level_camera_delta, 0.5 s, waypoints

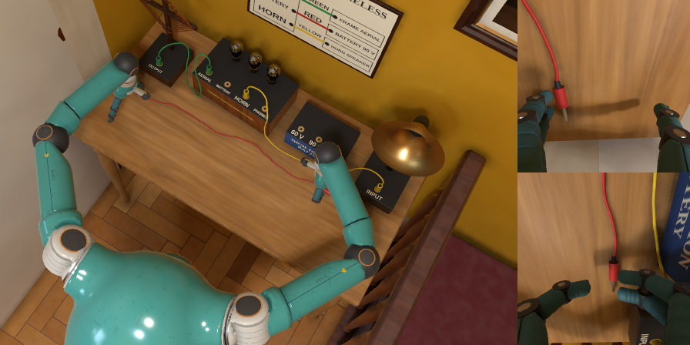R 299 1694 585, 12 99 -9, 51 1 86, 30, tips 0 -24 130, 12 24 130, -12 23 130. L -330 1703 874, -16 99 0, -52 -8 -85, 126, tips 0 75 146, 12 -74 147, -12 -74 147. Base. Camera 1743, 5 93 35, 100 -6 0

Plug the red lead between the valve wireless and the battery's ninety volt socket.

R505508510501500501501i500500500m500500501 L515502517500500499472t500483499i500521499m500520499 B500500500
